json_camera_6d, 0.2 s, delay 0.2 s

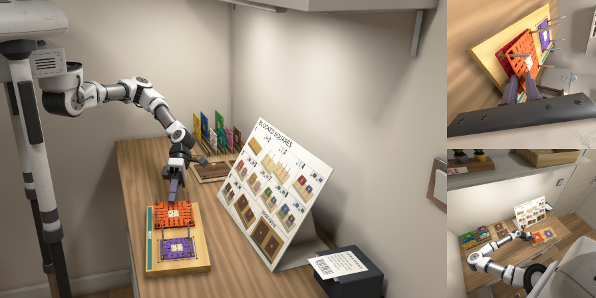R -157 158 1320, -10 84 -53, -3 -53 -85, 16. Base. Camera 702, 0 -92 -38
{"arm": {"position": [-0.157, 0.158, 1.320], "rotation": [0.995, 0.066, -0.074, -0.027, -0.534, -0.845], "gripper": 0.016}, "base": [0.000, 0.000, 0.000]}

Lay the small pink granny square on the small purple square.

{"arm": {"position": [-0.156, 0.122, 1.326], "rotation": [0.996, 0.059, -0.072, -0.039, -0.430, -0.902], "gripper": 0.016}, "base": [0.000, 0.000, 0.000]}
